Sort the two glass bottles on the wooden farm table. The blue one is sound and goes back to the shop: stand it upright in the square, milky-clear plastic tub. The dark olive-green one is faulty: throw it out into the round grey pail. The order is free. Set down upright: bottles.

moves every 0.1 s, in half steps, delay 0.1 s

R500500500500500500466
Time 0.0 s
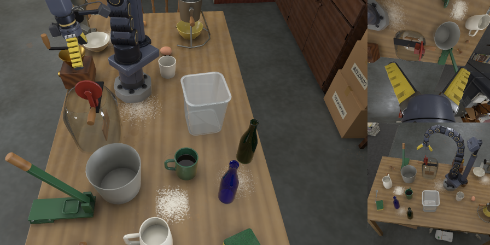C550 R434624410514599492516489402088e432565461

R509504496500502500500
R524510489500506498500
R543518481501510496500
R562526473500514492500
R575532469500516492500
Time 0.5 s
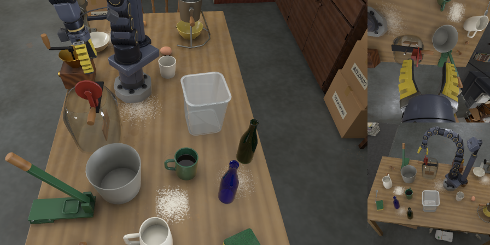C550 R443628406516598491508489401056e436566457

R583536467500520492500
R589538464498520490500
R591538464498520490500
R588538462500520490500
R588538462500520490500
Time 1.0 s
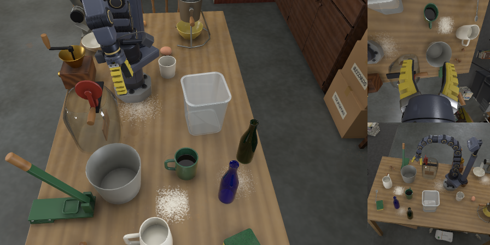C550 R467638397522597488488490401056e450571447

R589536464498520490500
R589538466500520490500
R589538464500520490500
R589538464500520490500
R589538464500520490500
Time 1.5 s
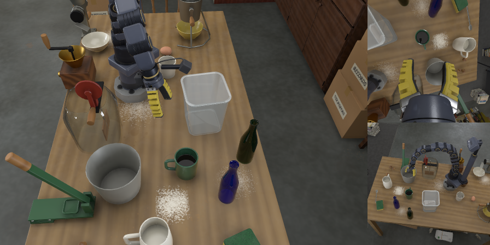C550 R489647387527595484470492405056e463578439

R589536464500520490500
R589536464500520490500
R587538464498520492500
R586540462498520490500
R589540464500520490500
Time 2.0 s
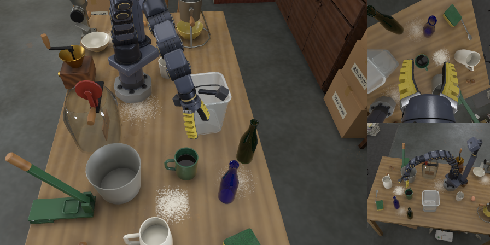C550 R513658377531593478452495412056e479589429

R579542468500520492500
R567542470500518492500
R548538476498514492500
R527532482499510494500
R516518489
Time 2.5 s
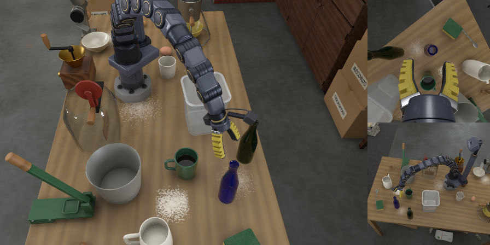C550 R532670369534590473437500422056e492605420

hold
R500502500
hold
hold
R499506496
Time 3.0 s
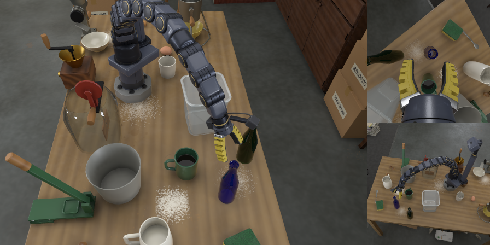C550 R533671368534590472437500422056e492606419

R498518488
R500534482
R506548480
R511550484
R513544485
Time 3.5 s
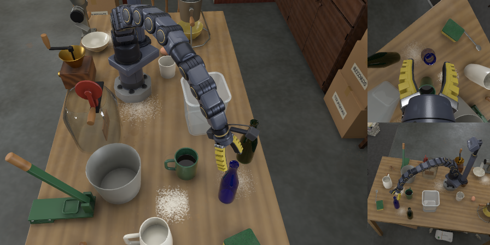C550 R533679364534590473437500422056e493612415

R514536489
R511526492
R507518496
hold
hold
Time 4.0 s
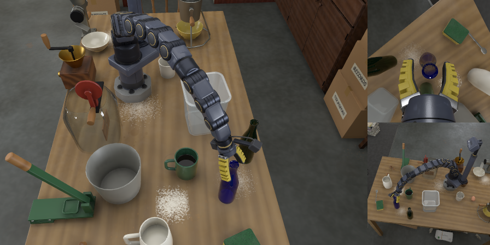C550 R536687362534590473437500422056e494620411

R500500498500500500460
R500500498500500500460
R500500500500500500460
R500498500500500500460
hold
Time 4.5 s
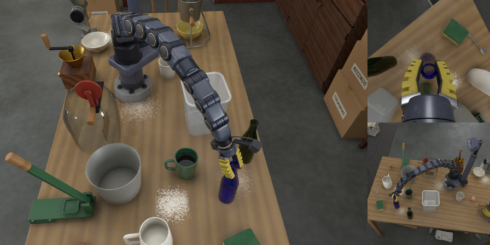C550 R536686362534590472437500422024e494620411

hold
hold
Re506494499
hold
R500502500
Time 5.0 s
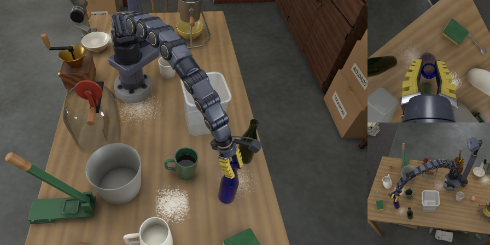C550 R536686362534590472437500422023e495619411

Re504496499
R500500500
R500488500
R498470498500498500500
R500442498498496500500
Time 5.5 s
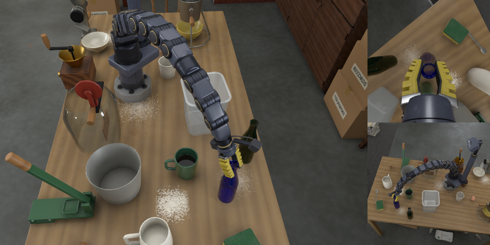C550 R536685362534590473438500422023e495618411

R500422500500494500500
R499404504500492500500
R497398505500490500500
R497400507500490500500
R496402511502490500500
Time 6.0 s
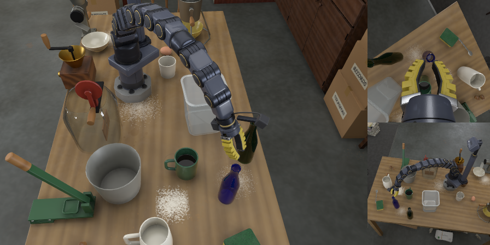C550 R536658363536590475444499417000e491604415

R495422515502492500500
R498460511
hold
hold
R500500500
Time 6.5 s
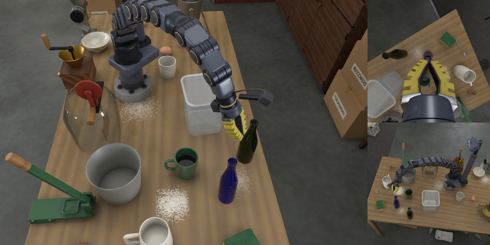C550 R535648365537590477447500415000e490599417

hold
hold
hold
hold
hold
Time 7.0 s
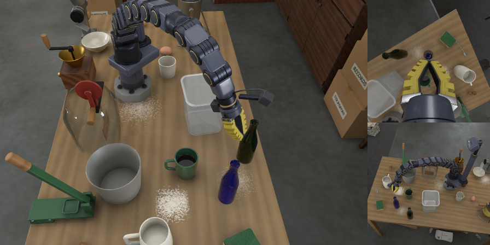C550 R535648365537590477447500415000e490599417

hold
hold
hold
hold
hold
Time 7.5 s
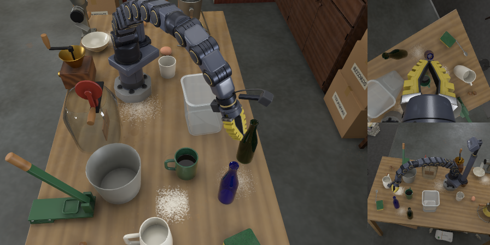C550 R535648365537590477447500415000e490599417

hold
hold
R500502500500500500540
R496514503500502500540
R493530504500504500540
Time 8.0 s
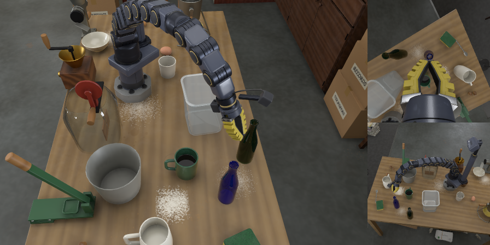C550 R535649365537590477447500415005e490599417

R489548506500508500539
R485564509500510500500
R482580510500512500500
R483588507500514500500
R498586500
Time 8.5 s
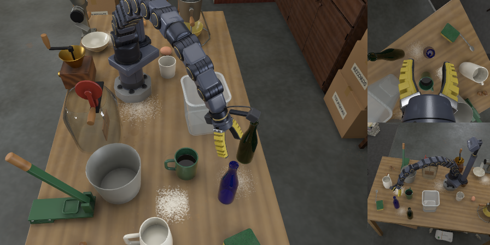C550 R531668367535590473438501421055e490603418

R514580489
R520570486
R518552486
R514536489
R511526492
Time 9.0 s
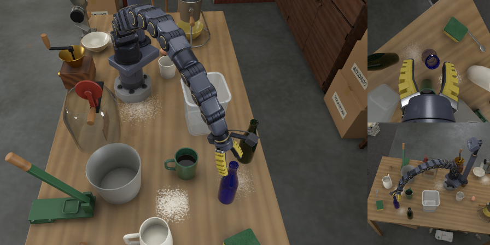C550 R534684364534590473438500422055e494614413

R505512495
hold
hold
R501500494
R502500489500502502500
R500502492
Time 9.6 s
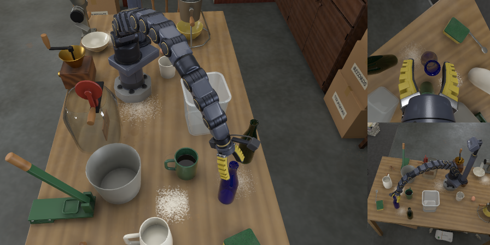C550 R536686362534590473438500422055e495618411

hold
hold
hold
hold
R504500499500500498460
R504500499500500498460
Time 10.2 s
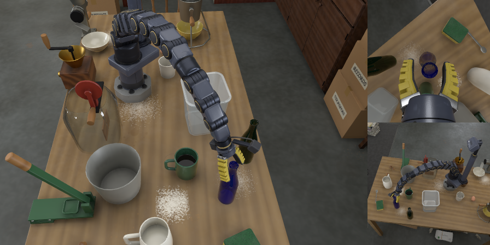C550 R536687362534590473437500422055e495619411

R502500500500500500460
R502498500500500500473
hold
hold
hold
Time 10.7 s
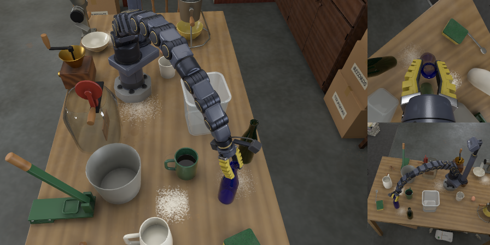C550 R536686362534590472437500422024e496619411

R500498500
R500484500500498500500
R500464500500496500500
R500438500500494500500
R498418502500492500500
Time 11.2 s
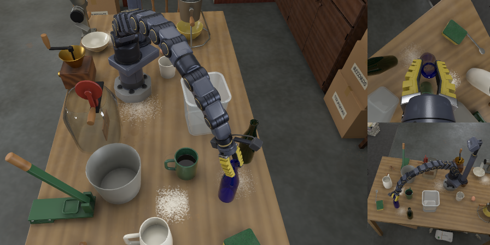C550 R536681362534590473438500421023e495614412

R496404503500492500500
R496398503500492500500
R497396507498490500500
R496400513500490500500
R493402526500492498500
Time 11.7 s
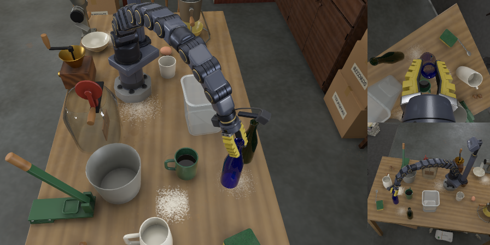C550 R536657363536590476445500417023e492603415

R491406538500492498500
R489416557500490500500
R488434572500490500500
R486448584498490500500
R484464593500492500500
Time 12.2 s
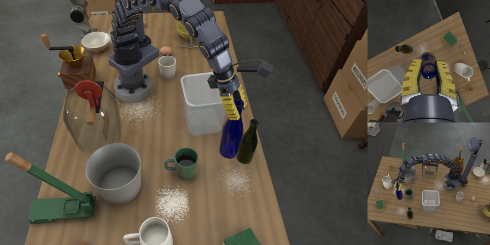C550 R533633378539590479453500412023e485583430

R483480597500492502500
R483488599500490500500
R483492599500490500500
R485494599500492500500
R485494599500492500500
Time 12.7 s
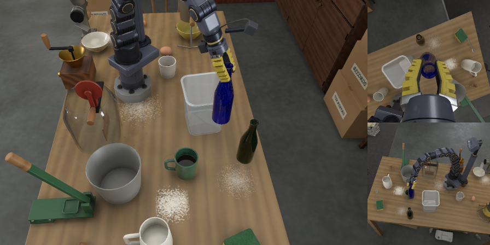C550 R529629403540590482460500408023e480573449

R483496601502490502500e478480584
R483498601500490502500
R483500599500490500500
R485506589500492500500
R487518576500494500500
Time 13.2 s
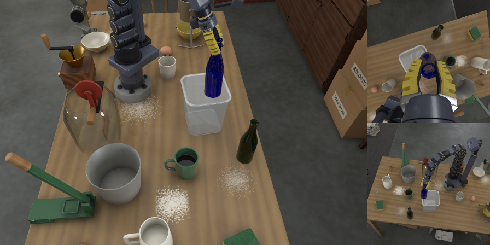C550 R524628430542590486468500405023e473568472

R492524551500494500500
R496522523
R498514509
hold
hold
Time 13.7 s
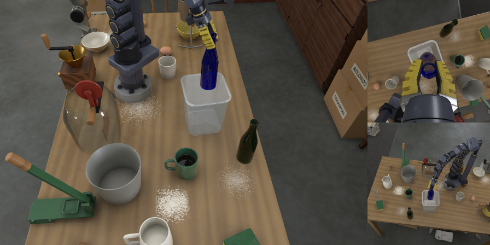C550 R522634442542590488472500404023e470569480

R500498500
hold
R500508500
R500524500
R500544500
R500566500
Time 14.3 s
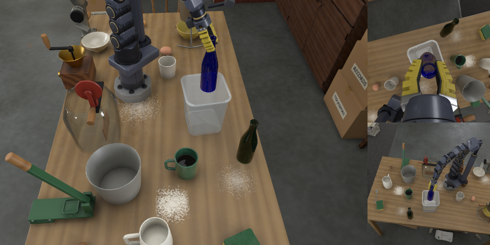C550 R522639442543590487472500404023e471571478

R498584500502498502500
R500594500
R498600500
R498598500
R498596500
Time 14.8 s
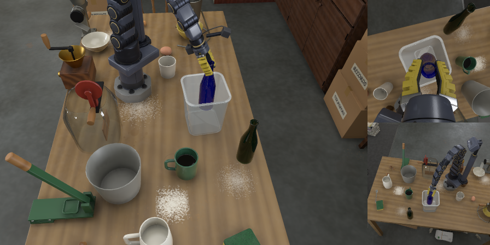C550 R522663442542590488473500404023e475579468

R500588500
R498574500
R498554500
R500536498
R498524500
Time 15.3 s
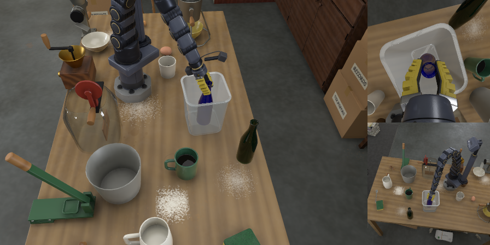C550 R522683443542590489473500404023e481593453

R498514500
R500506500
hold
hold
hold
R500504502500500500536
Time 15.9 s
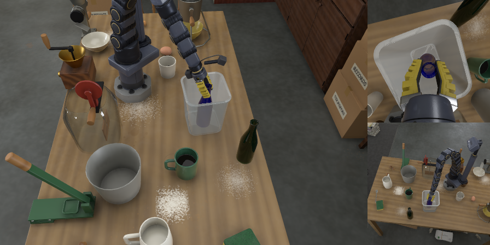C550 R522685442542590488473500404023e482596450

hold
hold
hold
hold
hold
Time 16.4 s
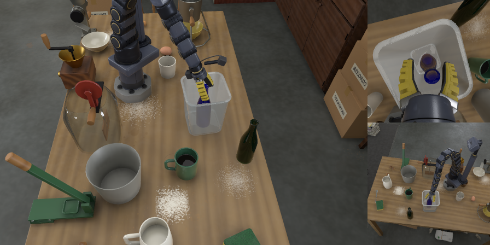C550 R522686442542590488473500404056e482596450

hold
hold
R500482500500502500500
R500458500
R503434495500504500500
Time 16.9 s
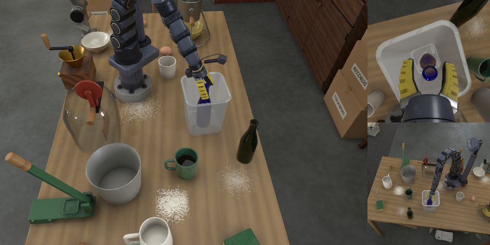C550 R522683443542590488472500404055e482595451

R509420486500506500500
R527424462500506498500
R543440438500506500500e522478500
R554468422500506500500
R558490413500506500500
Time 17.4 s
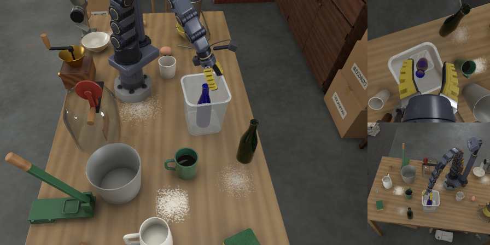C550 R531665430541590486467500406056e485584458

R562504412500506498500
R562506414500506498500
R558512423500506498500
R550522435500506500500
R536526456
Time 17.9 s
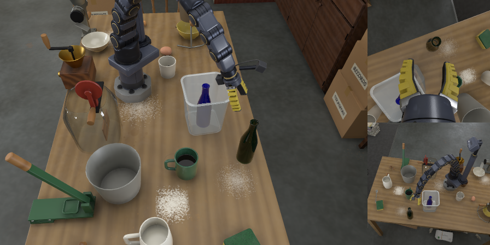C550 R547667408540590483461500408055e500593444

R524522477500502498500
R513514491500502498500
R504504497
hold
hold
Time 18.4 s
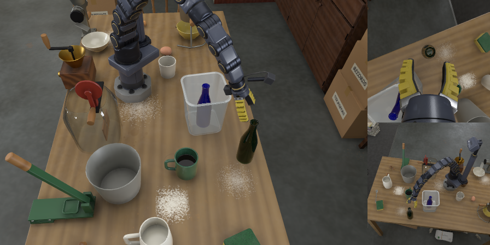C550 R550671405541590483460500408055e502597441

R505510497
R511524494
R519540492
R522550489
R520550490
R516542491
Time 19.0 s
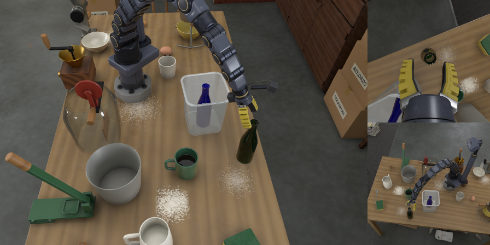C550 R554678403541589482460500408055e506603438

R513534493
R511524496
R505510497
R502502498
hold
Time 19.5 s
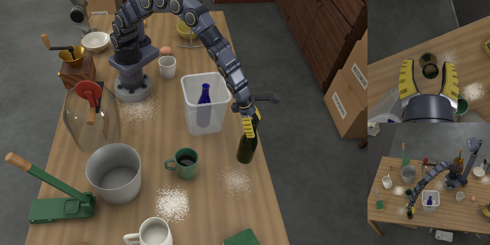C550 R557686401541590482460500408056e510610435

hold
R500500500500500500460
R500500500500500500460
R500500500500500500460
R500500500500500500460
R500500500500500500490
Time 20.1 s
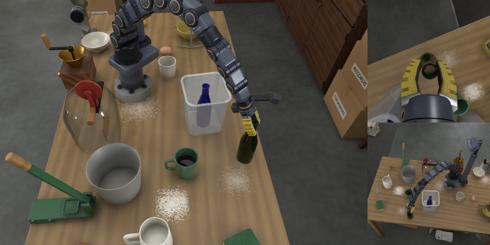C550 R557686401541589482460500408024e510610435

R500502500500500500490
R500498500498500500491
R500484502498504500491
R500462500500508500500
R500432498500512500500
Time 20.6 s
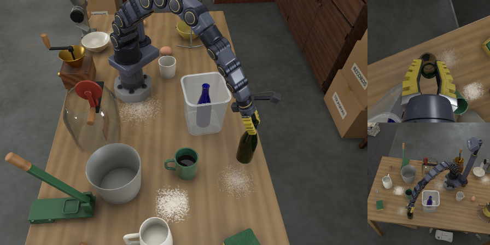C550 R557684401540589481458500409023e510608437

R498412500500516500500
R489400498500520500500
R476398494500522500500
R461402489500522500500
R444412485500522500500
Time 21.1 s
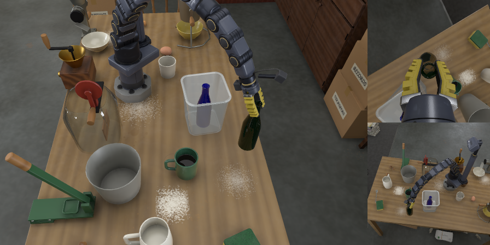C550 R554662400537590475445500417023e506596444

R425428480500522500500
R412448477500522500500
R403466474500520500500
R397482474500520500500
R397490474498522500500
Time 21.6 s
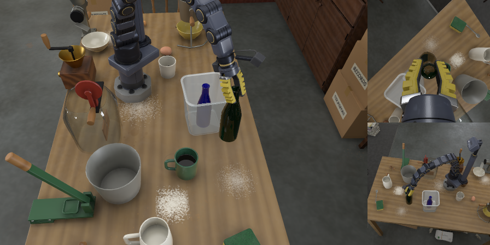C550 R533645395531590469429500430022e492583448

R396496472500522500500
R396496472500522500500
R395500474500522500500
R395498474500522500500
R395494472500522500500e458494496
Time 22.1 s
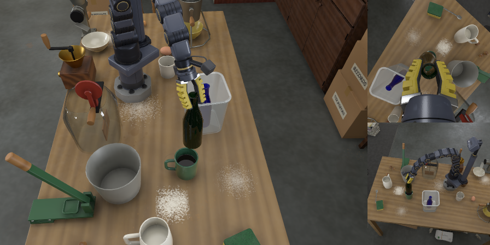C550 R504644388524589463416500446022e476578447

R395496472500522500500e464498495
R395498474500522502500e457498488
R397498474500522502500
R395498474500522500500
R395498474500520500500
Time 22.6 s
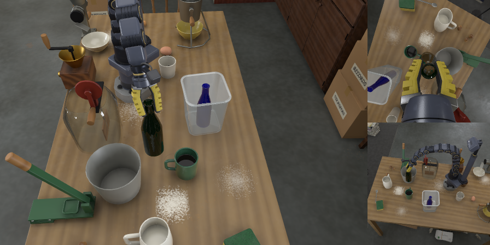C550 R473643380515590458406500467022e461577444

R399500473500520500500
R405510476500520500500
R418518480500518500500
R447524488498514500500
R472524493498510500500
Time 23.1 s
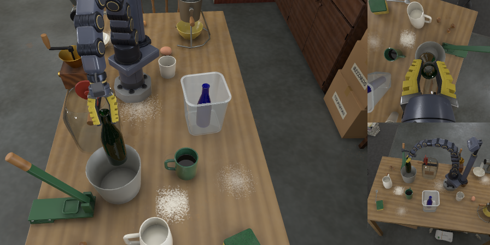C550 R449645374508590456401500483022e450578438

R491516498
hold
hold
R500498500
R500500500
R500512500
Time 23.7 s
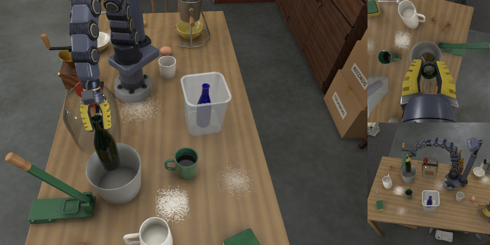C550 R446649373506589455401500487022e448580437

R500530500
R500552500
R500568502502500500500
R500582502
R500588502
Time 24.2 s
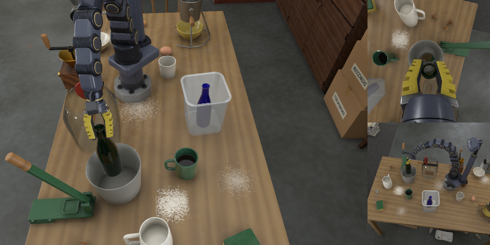C550 R446662373506590456401500487022e447587431

R500582500
R500572502
R498554502
R498536500
R500526498
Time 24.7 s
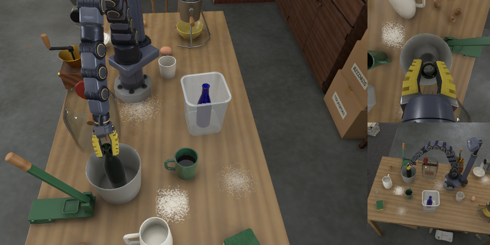C550 R446682373506589456401500487022e443598423

R500520500
R500510502
hold
hold
hold
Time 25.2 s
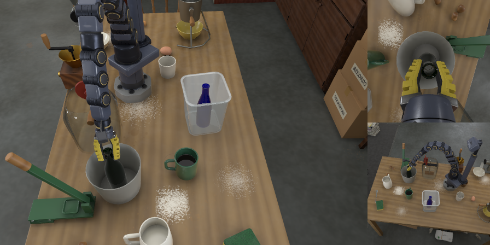C550 R446685373506589456401500487022e443600422

R500502500500500500540
R500502500500500500540
R500500498500500500540
R500500498500500500540
R500500500500500500526
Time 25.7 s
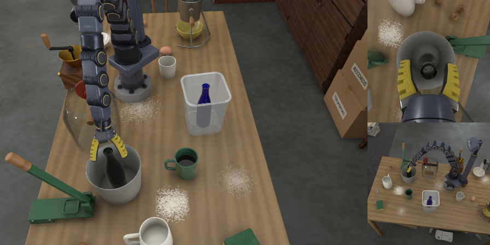C550 R446685373506589456401500487070e443600421

hold
hold
hold
R500490500
R500472500
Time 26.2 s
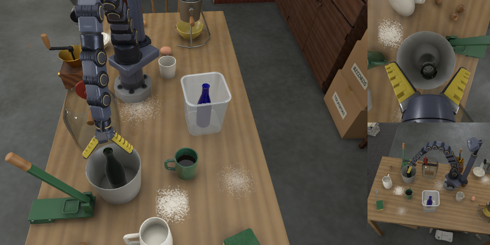C550 R446685373506589456401500487088e443600421

R499448504
R498428511
R498416519
R496416529
R496432529
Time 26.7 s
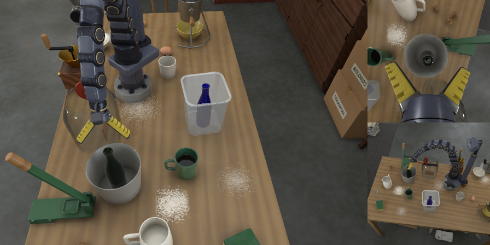C550 R445668376506589455401500487088e446589430

R496452523e499470537
R499472515e496482523
hold
R500498500
hold
